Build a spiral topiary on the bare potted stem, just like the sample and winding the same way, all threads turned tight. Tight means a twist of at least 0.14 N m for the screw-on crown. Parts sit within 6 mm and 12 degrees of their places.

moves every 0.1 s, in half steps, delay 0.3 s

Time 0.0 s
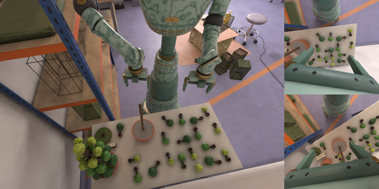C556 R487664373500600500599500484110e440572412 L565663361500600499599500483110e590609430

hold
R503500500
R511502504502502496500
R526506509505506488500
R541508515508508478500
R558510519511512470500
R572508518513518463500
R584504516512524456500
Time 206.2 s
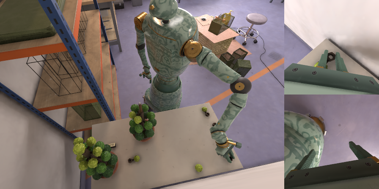C556 R502849537500600500436500577110e489723543 L626744288546568443422500437024e623653362

L465474508498540501500
L461478512500540500500
L458484515500538500500
L459486516500538500500
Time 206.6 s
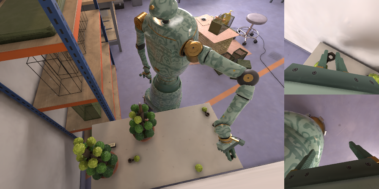C556 R502849537500600500436500577110e489723543 L622737288532568434410500457024e629649368

L459488516500538500500
L459488519500540500500
L457488520500540500500
L458488522500538500500
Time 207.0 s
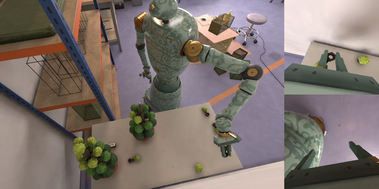C556 R502849537500600500436500577110e489723543 L612733292509568428401500488024e635644374

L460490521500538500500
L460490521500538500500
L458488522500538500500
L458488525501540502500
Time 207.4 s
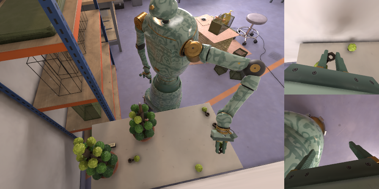C556 R502849537500600500436500577110e489723543 L603731297488568428401501517024e637641378

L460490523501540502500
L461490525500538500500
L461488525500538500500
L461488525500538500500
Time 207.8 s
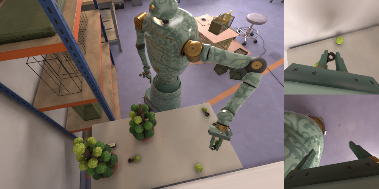C556 R502849537500600500436500577110e489723543 L594729302468568435411500545024e639640381

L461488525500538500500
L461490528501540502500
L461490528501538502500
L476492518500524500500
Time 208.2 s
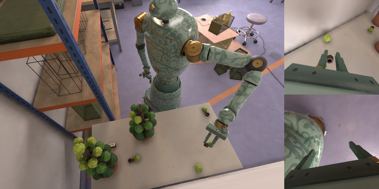C556 R502849537500600500436500577110e489723543 L585727308451568446427501568016e640640383

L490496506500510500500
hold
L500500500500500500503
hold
